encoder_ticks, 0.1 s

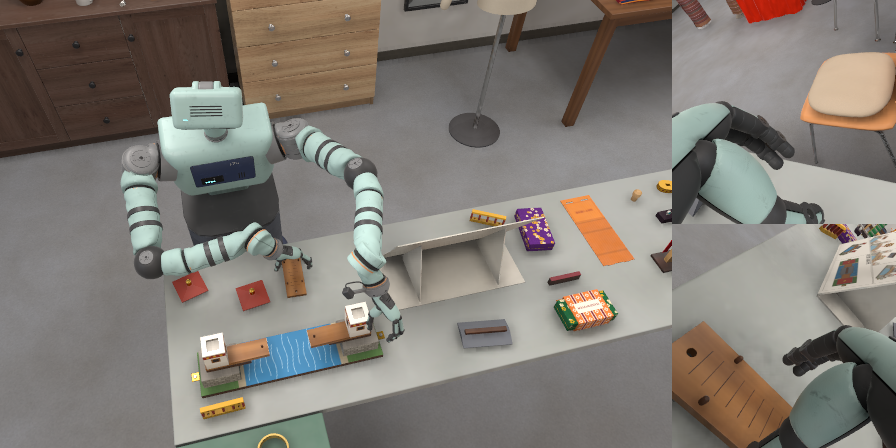R joints 87 22 -67 101 89 -71 28, 410 149 37, 0 0 -100, 6 100 0, 81, tips 13 -9 104, 18 88 105, 3 88 105. L joints 114 55 -95 51 -114 74 -123, 766 308 195, 16 -28 -95, -68 -72 10, 42, tips 13 -12 104, 18 -66 105, 3 -66 105. Torso joints 141. Base. Camera 1390 32 1445, -61 16 -78, 25 97 0
3038,2299,1284,3198,3058,1242,2365,81,13,-9,104,18,88,105,3,88,105,3345,2677,964,2632,748,2894,650,42,13,-12,104,18,-66,105,3,-66,105,141,0,0,2048

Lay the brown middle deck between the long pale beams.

3034,2298,1282,3196,3054,1244,2362,81,13,-5,104,18,85,105,3,85,105,3345,2677,964,2632,748,2894,650,42,13,-12,104,18,-67,105,3,-66,105,141,0,0,2048
